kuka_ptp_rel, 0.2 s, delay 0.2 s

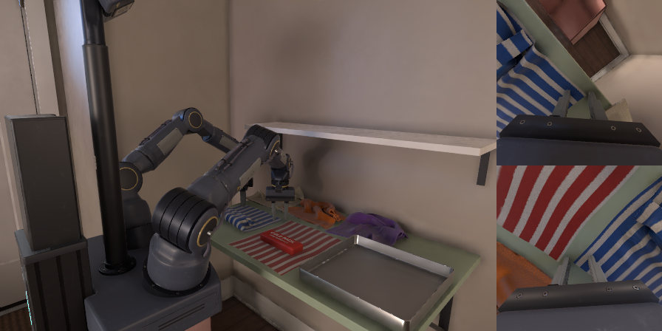R joints -22 75 1 45 -22 69 -13, 613 40 14, 0 -1 -100, -71 71 -1, 35. L joints 1 58 -11 61 -13 60 -46, 619 276 14, 0 1 -100, 71 71 0, 34. Torso joints 459. Base. Camera -248 -771 489, 64 74 -22, 76 -65 -1

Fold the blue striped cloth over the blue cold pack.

R: PTP_REL {A1 0.06, A2 0.24, A3 0.01, A4 -0.15, A5 0.01, A6 -0.16, A7 -0.01}
L: PTP_REL {A1 0.09, A2 0.13, A3 0.05, A4 -0.07, A5 0.03, A6 -0.08, A7 -0.05}
